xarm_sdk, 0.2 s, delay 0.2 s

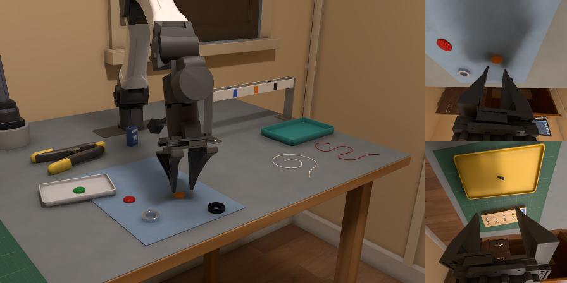R 399 -294 118, -1 2 -100, -7 100 2, 75. L 479 163 29, 33 -10 -94, 31 95 0, 31. Camera 1096 -291 391, -72 61 -34, 64 77 3
right.set_servo_cartesian([398.7, -294.1, 118.4, 178.6, -0.3, -176.3])
right.set_gripper_position(850)
left.set_servo_cartesian([478.7, 162.8, 29.1, 179.7, 20.0, 162.0])
left.set_gripper_position(354)

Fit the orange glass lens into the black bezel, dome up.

right.set_servo_cartesian([398.7, -294.0, 118.4, 178.6, -0.3, -176.2])
left.set_servo_cartesian([467.9, 166.4, 15.5, 179.7, 18.1, 162.0])
left.set_gripper_position(353)
